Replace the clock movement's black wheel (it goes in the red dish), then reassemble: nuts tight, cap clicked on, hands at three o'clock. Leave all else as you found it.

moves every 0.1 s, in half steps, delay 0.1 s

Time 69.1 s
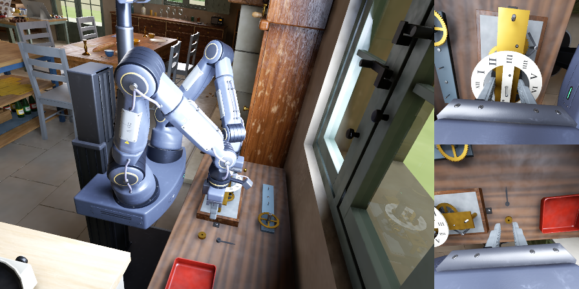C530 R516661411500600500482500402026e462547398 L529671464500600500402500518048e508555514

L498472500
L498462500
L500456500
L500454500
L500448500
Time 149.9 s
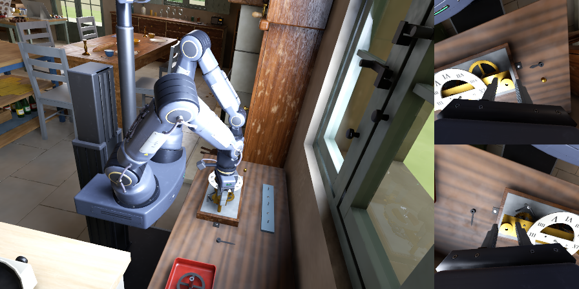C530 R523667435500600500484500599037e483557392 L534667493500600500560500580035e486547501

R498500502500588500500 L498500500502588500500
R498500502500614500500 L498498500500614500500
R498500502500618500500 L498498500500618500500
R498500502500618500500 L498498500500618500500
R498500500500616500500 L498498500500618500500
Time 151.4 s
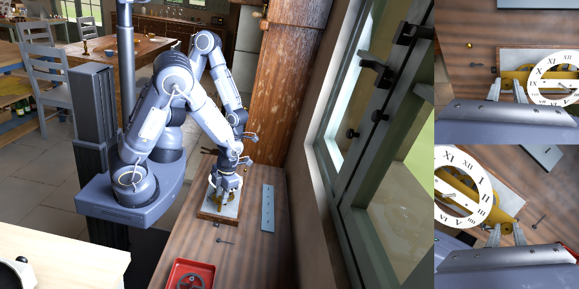C530 R523667435500600500531500405026e478549413 L534667493500600500454500411026e497549528

R496500501500616500500 L496498501502616500500
R496500501500616500500 L496498501502616500500
R496500501500618500500 L498498500502618500500
R496500503500618500500 L498498500502618500500
R496500503500618500500 L498498500500620500500
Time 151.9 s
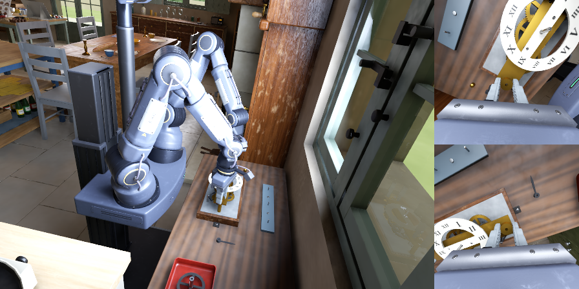C530 R523667435500600500434500425026e476547423 L534667493500600500400500495026e500551534

R496500503500616500500 L498498500500618500500
R496500503500616500500 L498498500500616500500
R496500503500616500500 L498498500500614500500
R496500503500616500500 L498498500500616500500
R496500503500616500500 L498500500500616500500
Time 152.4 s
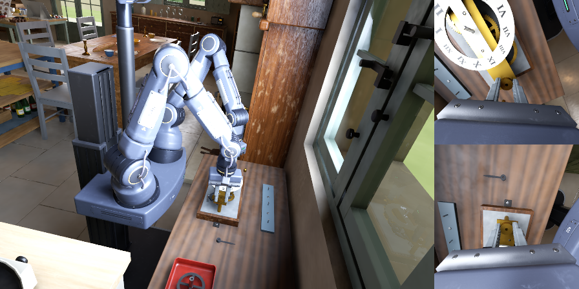C530 R523667435500600500402500519026e474548435 L534667493500600500445500583026e503554539

R498500502500618500500 L498498500500618500500
R498500502500618500500 L498498500500618500500
R498500502500614500500 L498498500500616500500
R498500502500608500500 L498498500500610500500
R498500502500572500500 L498498500500572500500
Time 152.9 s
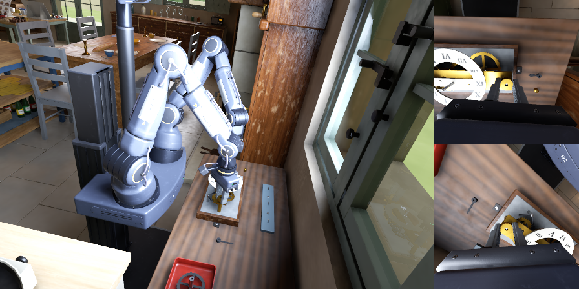C530 R523667435500600500465500594026e472551450 L534667493500600500542500591026e506557544

L498498500500530500500
hold
hold
R498500502500498500512 L498498500500500500512
hold
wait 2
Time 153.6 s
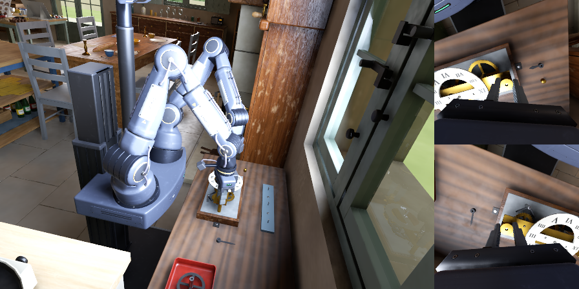C530 R523667435500600500478500598028e472552452 L534667493500600500554500584028e506557545

hold
hold
R498500498500492500500 L498500498500492500500
R498500498500454500500 L498500498500454500500
R498498498500412500500 L498498498500412500500
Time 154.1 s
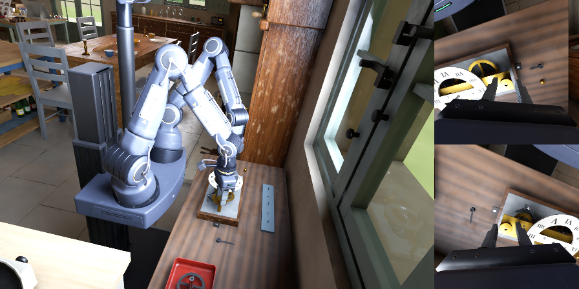C530 R523668436500600500465500594038e472551450 L534668493500600500543500590038e506557544

R498498498500390500500 L498498498500390500500
R498498498500384500500 L498498498500384500500
R498498498500384500500 L498500500500384500500
R498498500500386500500 L498498500500384500500
R498500500500384500500 L498498498500384500500
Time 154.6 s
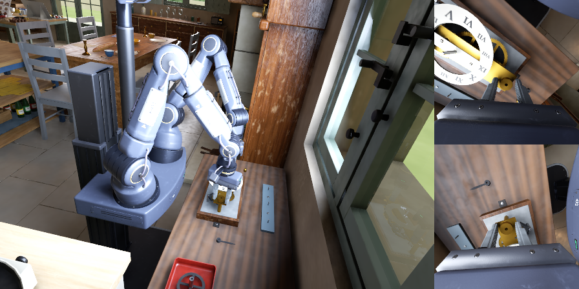C530 R523667436500600500402500521038e474548436 L534667493500600500447500585038e503554539

R498500500500386500500 L498498498502386500500
R498498498500386500500 L500500500502386500500
R498498498500386500500 L500498500500384500500
R498498500500384500500 L498498500500382500500
R500498500500384500500 L498498500500384500500
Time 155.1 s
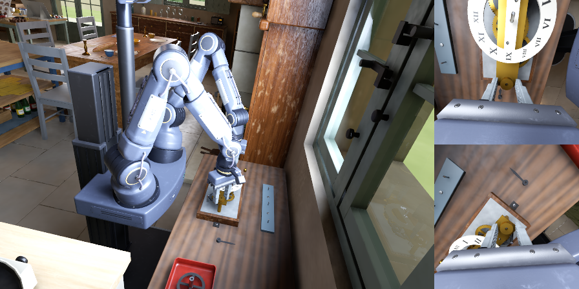C530 R523667436500600500431500428038e476547424 L534667493500600500400500499038e500551534

R498500500500382500500 L498500498500384500500
R498500500500384500500 L498500498500384500500
R498500498500386500500 L498500500500386500500
R498498498500386500500 L498498500500384500500
R498498500500386500500 L498498500500384500500
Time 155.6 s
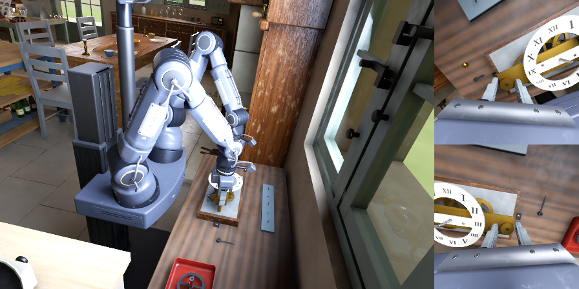C530 R523667435500600500536500407038e478549413 L534667493500600500459500409038e497549528

R498498500500388500500 L498498500500386500500
R500500500500384500500 L498500500500384500500
R498500500500384500500 L498500500500384500500
R498498500500386500500 L498498500500386500500
R498498500500386500500 L498498500500386500500
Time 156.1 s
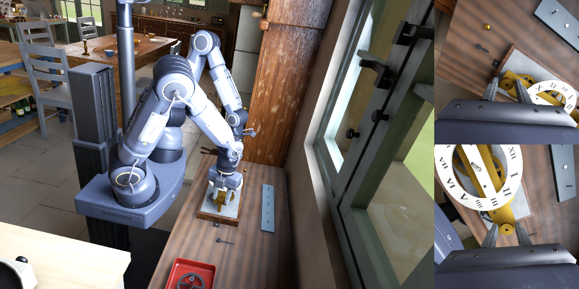C530 R523667436500600500596500473038e480551405 L534667493500600500548500413038e494547522

R498498500500386500500 L498498500500386500500
R498500500500384500500e508508478 L498500500500384500500
R498500500500386498500 L498498500500386500500
R498500500500384498500 L498498500500384500500
R498500500500384500500 L498500498500384500500
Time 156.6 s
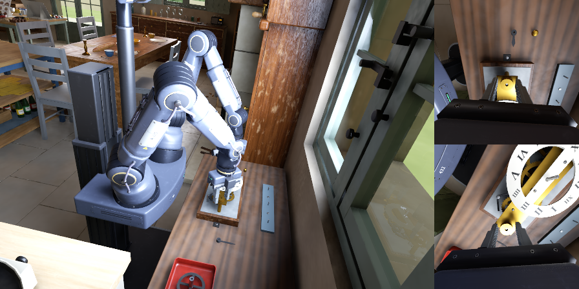C530 R523668435500600500566500575038e482554398 L534667493500600500600500506038e491546513

R498498500500386500500 L498500500502388500500
R500498500500384500500 L498500500502386500500
R498498500500386500500 L498498500500386498500
R498500500500384500500 L498500500500382500500e473510424
R498500500500392498500 L498500500500392500500e466522399
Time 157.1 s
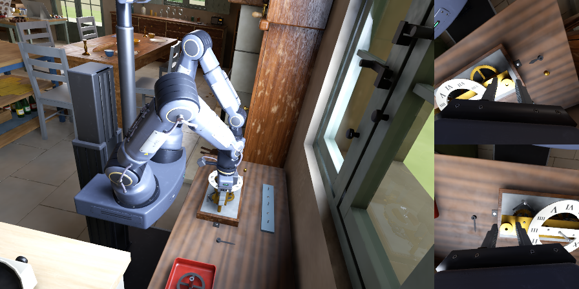C530 R523667436500600500480500598038e484558391 L533668493500600500556500583038e486547499

R498500500500428498500 L500498498500430498500
R498498500500472500500 L500498500500474498500
hold
hold
L498498500
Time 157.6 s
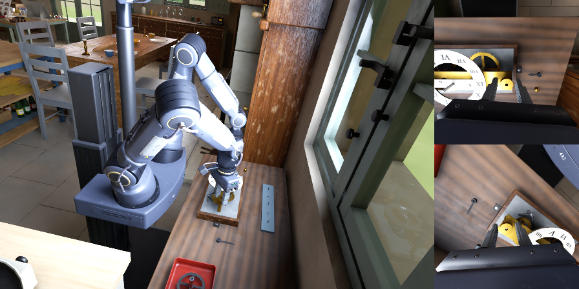C530 R523667435500600500450500587038e485559389 L534667493500600500527500596038e482549490

hold
R498498500500500500462 L498498500500500500462e498504490
Le497506484
R498498500500524500500 L498500500500526500500e500504490
R498500502500568500500 L496500501500568500500
R498500502500602500500 L496500503500600500500
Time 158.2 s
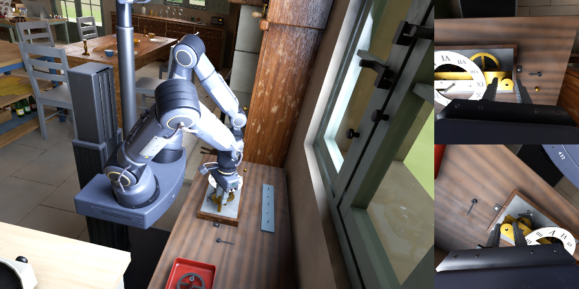C530 R523667435500600500461500592025e484558390 L534667493500600500539500592026e482549490

R498500502500614500500 L496500501500614502500e523484565
R498500502500616500500 L496500501500618502500
R498500502500614500500 L496500501500616500500
R498500500500616500500 L496500501498616500500
R498500500500614500500 L496500501498614500500
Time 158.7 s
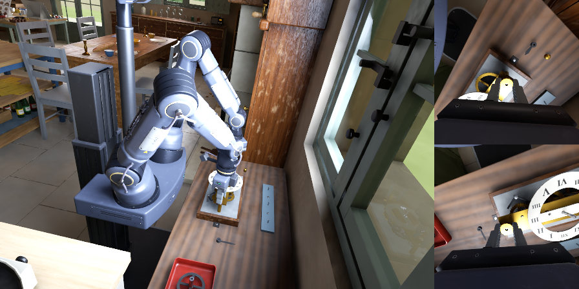C530 R523667435500600500557500582025e482554397 L534667493500600501599499516025e487547505

R498500500500616500500 L498500500500616502500
R498500500500614500500 L498500500500614502500
R498500500500616500500 L498498500500614500500
R498500500500616500500 L498498500500614500500
R498500500500616500500e495488536 L498500500500616502500
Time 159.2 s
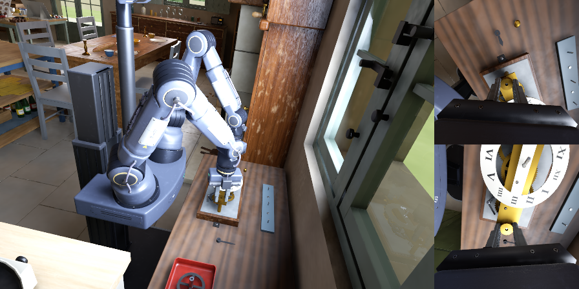C530 R523667435500600500600500493025e480551404 L534667493501600500565500424025e492547516

R498500500500614500500 L498500500500614502500
R498500500500614500500 L498500500500614500500
R498500500500614500500 L498500500500614500500
R498500500500616500500 L498500500500616500500
R496500501500614500500 L498498500500614500500
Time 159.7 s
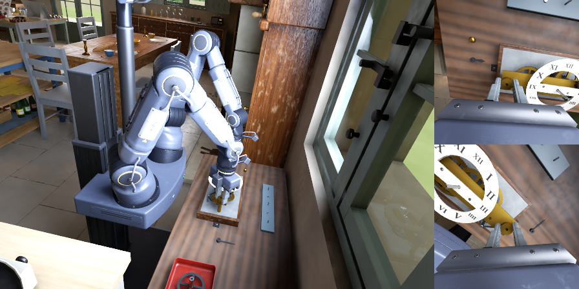C530 R523667435500600500546500411025e478549413 L534668493500600500469500405025e496548524

R496500501500616500500 L498498500500616500500
R496500501500616500500 L498500500500616500500
R496500501500616500500 L498500500500616500500
R496500503500614500500 L498500500500612500500
R496500503500614500500 L498500498500614500500
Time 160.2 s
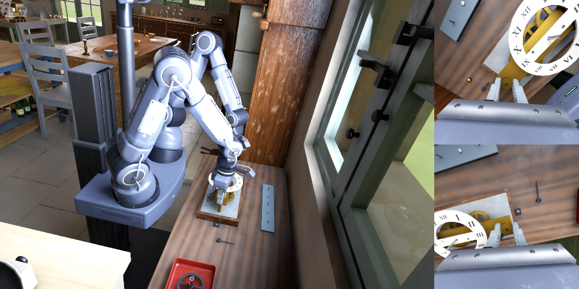C530 R523668435500600500439500420025e476547422 L534668493500600500401500487025e499550531

R496500503500616500500 L498498498500616500500
R496500503500614500500 L498498498500616500500
R496500503500614500500e494504554 L498500498500616500500
R496500503500614500500 L498500498500614500500
R498500502500616500500 L498500498500616500500
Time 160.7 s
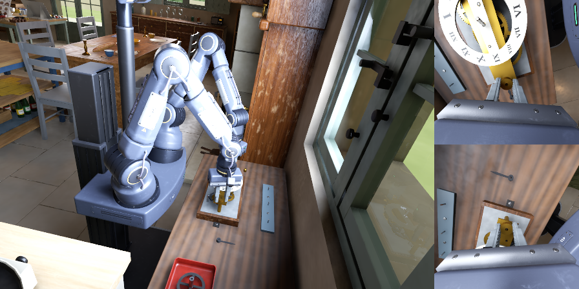C530 R523668435500600500401500510025e474548435 L534668493500600500438500578025e502552536

R498500502500616500500 L496500501500616500500
R498500502500614500500 L496498501500614500500
R498500502500616500500 L496498501500616500500
R498500502500614500500 L496500501500614500500
R498500502500592500500 L496498501500592500500
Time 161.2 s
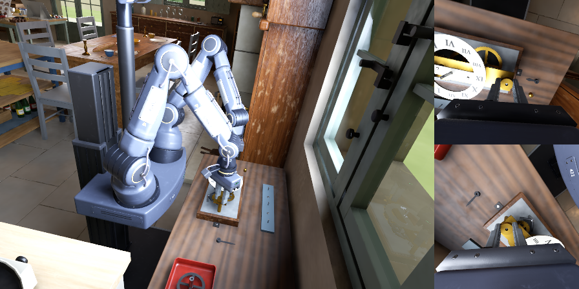C530 R523668435500600500449500586025e472551449 L534668493500600500525500597025e505555542

R498500502500546500500 L496498501500548500500
R498500502500512500500
hold
hold
R498498500500500500500
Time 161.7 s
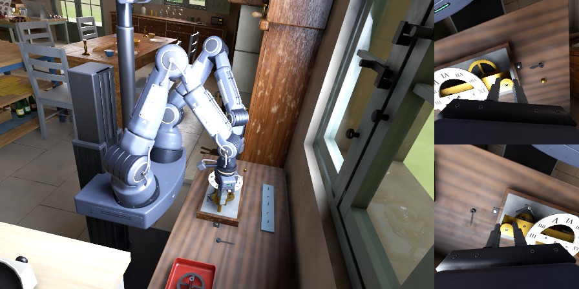C530 R523668435500600500478500598025e472552452 L534668493500600500554500584025e505556543

hold
hold
hold
R498498500500498500512 L496498501500498500512
hold
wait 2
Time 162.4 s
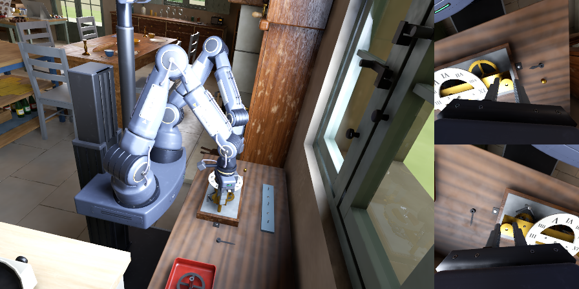C530 R523667435500600500478500598033e472552452 L534668493500600500554500584037e505556543

hold
hold
R498500498500482500500 L500500498500484500500
R498500500500440500500 L498500500500442500500
R498500500500404500500 L498498500502404500500
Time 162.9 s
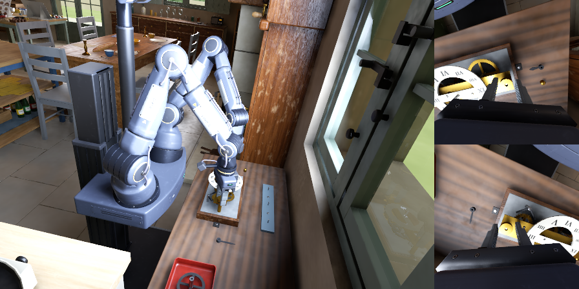C530 R523668436500600500461500592037e472551450 L534668493500600500539500592037e505555542

R498500500500388500500 L498498500502386500500
R498500498502384500500 L500498498500384500500
R498498498502382500500 L498500498500382498500
R500498498500386500500 L498498500500384500500
R498498500500386500500 L498498500500384500500
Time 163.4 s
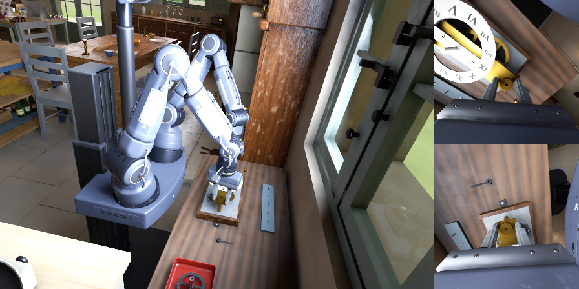C530 R523668435500600500401500515037e474548435 L534668493500600500442500581037e502553537

R498500500500386500500 L500498500500386500500
R498498500500386500500 L498500498500386500500
R498498500500384500500 L498498498500384500500
R498498500502384500500 L498498500500384500500
R498500498502386500500 L498498500500386500500
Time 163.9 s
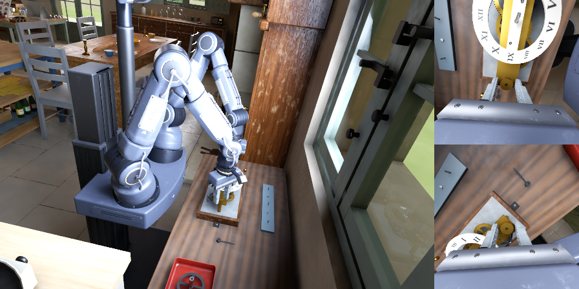C530 R523668436500600500436500423037e476547423 L534668493500600500400500492037e499550532

R500500498500386500500 L498500500500384500500
R498498500500384500500 L498500498500384500500
R498498500500386500500 L498500500500386500500
R498500500500384500500 L498498500500384500500
R498500500500386500500 L498498500500386500500
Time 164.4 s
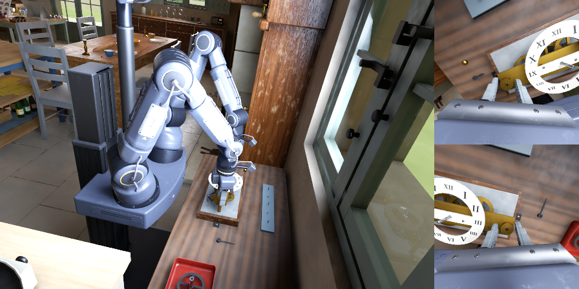C530 R523668435500600500533500406037e479549413 L534668493500600500456500410037e496548526

R498498500500386500500 L498498500500386500500
R498498500500386500500 L498498500500384500500
R498498500500384500500 L498498500500384500500
R500500500500384500500 L498500500500384500500
R500500500500386500500 L498500500500384500500e484496458
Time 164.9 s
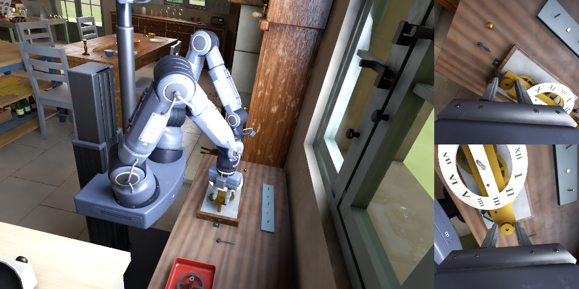C530 R523668436500600500598500478037e481551404 L534668493500600500553500415037e493547518

R498500500500384500500 L498500500500384500500
R498498498500382500500 L498498498500384500500
R498498500500384500500 L498498500500386500500
R498498500500384500500 L498498500500384500500
R498500500502384500500 L498500500500384500500
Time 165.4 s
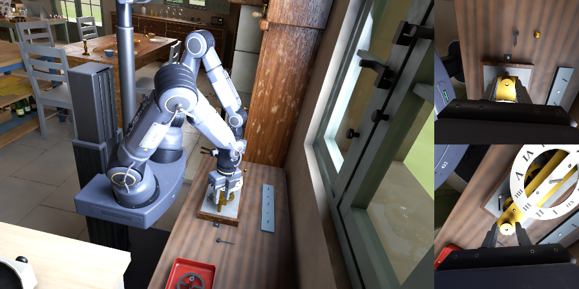C530 R523668436500600500568501573037e483555397 L534668493500600500600500502037e489546507

R498500500502386500500 L498500500500386500500
R498500500500384500500 L498500500502384500500
R498498500500384498500e506512480 L498498500502386500500
R498498500500384498500 L498498500500384498500
R498498502500400500500 L498498500500400498500e479518435
